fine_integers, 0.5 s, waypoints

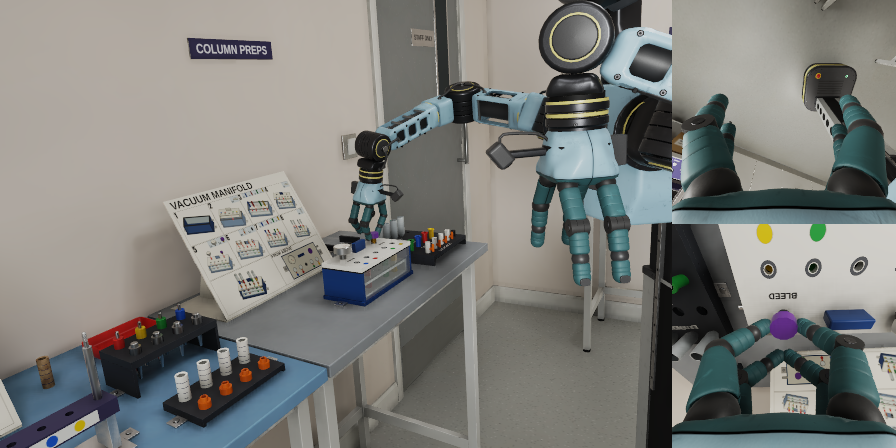R 522 -307 117, 14 -10 -98, 57 82 0, 21, tips 19 -19 131, 19 19 131, -19 5 127, -19 -6 126. L 291 418 265, 0 0 -100, 0 -100 0, 112, tips 19 66 131, 19 -66 131, -19 -66 131, -19 66 131. Base. Camera 510 972 451, 7 -97 -23, -99 -5 -9
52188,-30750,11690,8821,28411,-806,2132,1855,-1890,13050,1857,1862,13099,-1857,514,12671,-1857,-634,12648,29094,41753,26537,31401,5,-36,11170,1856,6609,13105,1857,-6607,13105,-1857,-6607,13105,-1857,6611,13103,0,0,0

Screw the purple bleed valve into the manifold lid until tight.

52219,-30771,11738,8802,28427,-831,3263,1855,-2515,13083,1857,2473,13125,-1857,1102,12716,-1857,-1222,12693,29133,41798,26509,31405,5,-21,11170,1856,6610,13104,1857,-6609,13104,-1857,-6608,13104,-1857,6613,13102,18,-17,0
